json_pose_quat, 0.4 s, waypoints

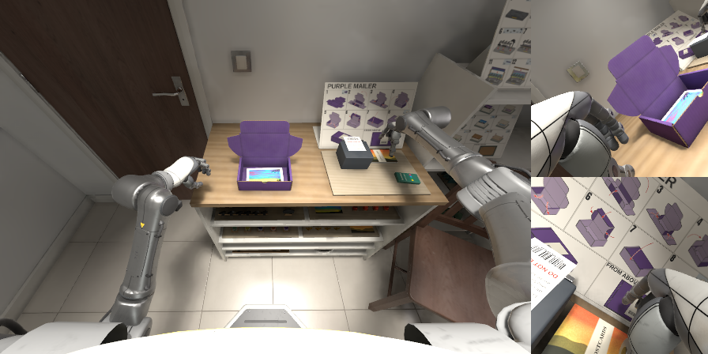R 797 -539 903, 0 1 -100, 100 -6 0, 71, tips 9 -9 134, 16 110 135, 7 47 80, -11 43 71. L 561 221 954, 39 -17 -91, -83 37 -42, 27, tips 15 -29 134, 25 -72 135, 7 -72 135, -11 -73 132. Base. Head 0 50. Camera 133 -1 1471, 64 0 -77, 0 -100 0
{"right": {"position": [0.797, -0.539, 0.903], "rotation": [0.005, -0.727, -0.687, -0.003], "gripper": 0.071, "thumb": [0.009, -0.009, 0.134], "index": [0.016, 0.110, 0.135], "middle": [0.007, 0.047, 0.080], "ring": [-0.011, 0.043, 0.071]}, "left": {"position": [0.561, 0.221, 0.954], "rotation": [0.119, -0.530, 0.820, -0.180], "gripper": 0.027, "thumb": [0.015, -0.029, 0.134], "index": [0.025, -0.072, 0.135], "middle": [0.007, -0.072, 0.135], "ring": [-0.011, -0.073, 0.132]}, "base": [0.000, 0.000, 0.000], "head": [0.002, 0.871]}

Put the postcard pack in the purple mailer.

{"right": {"position": [0.792, -0.540, 0.842], "rotation": [0.001, -0.727, -0.687, -0.001], "gripper": 0.070, "thumb": [0.009, -0.008, 0.134]}, "left": {"position": [0.560, 0.221, 0.954], "index": [0.025, -0.072, 0.136], "ring": [-0.011, -0.074, 0.132]}, "head": [0.005, 0.870]}
